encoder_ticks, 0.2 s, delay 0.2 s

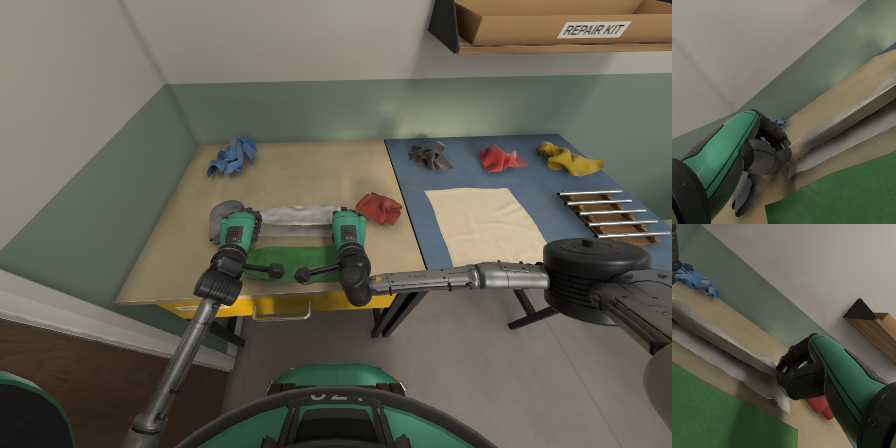R joints 61 31 -103 109 -30 -81 105, 493 -9 821, 64 4 -77, 76 5 64, 0, tips 16 46 121, 21 59 125, 4 56 124, -13 53 122, -28 56 109. L joints -15 14 -8 119 -31 -25 42, 492 211 820, 64 3 -77, -76 -4 -64, 0, tips 16 -46 121, 20 -59 125, 4 -56 124, -13 -53 122, -28 -55 110. Torso joints 255. Base. Head 0 46. Camera 128 0 1300, 61 0 -79, 0 -100 0
2742,2398,879,3288,1710,1127,3243,0,16,46,121,21,59,125,4,56,124,-13,53,122,-28,56,109,1875,2203,1961,3407,1695,1768,2527,0,16,-46,121,20,-59,125,4,-56,124,-13,-53,122,-28,-55,110,255,0,0,2048,2048,2571

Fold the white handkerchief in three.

2719,2398,859,3295,1663,1101,3260,0,18,66,110,20,43,119,4,51,121,-13,53,122,-28,56,109,1848,2187,1966,3398,1620,1812,2585,0,19,-66,111,20,-43,119,5,-51,122,-13,-53,122,-28,-55,110,255,0,0,2048,2048,2572
